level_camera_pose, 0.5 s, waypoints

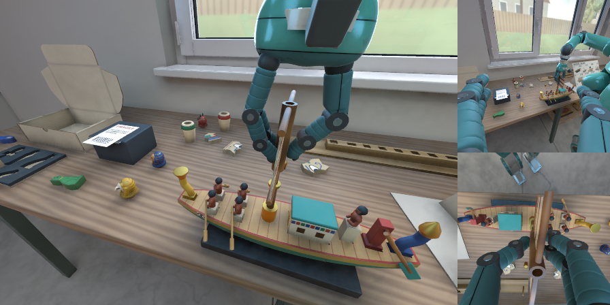R 64 105 177, -3 100 1, -98 -3 21, 4, tips 0 -12 146, 12 10 147, -12 7 147. L -391 -141 -50, 63 11 77, 77 1 -64, 126, tips 0 75 145, 12 -74 147, -12 -74 147. Base. Head -20 33. Camera 292, 0 55 84, 100 0 0
R516526294497600501402497521004t500500500i500500500m500500500 L402465238563511577577501436126t500500500i500500500m500500500 B500500500 E500500

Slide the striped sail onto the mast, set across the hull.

R516533295497600501402497521000t500505498i500495498m500498499 L402465238563512577577501436126
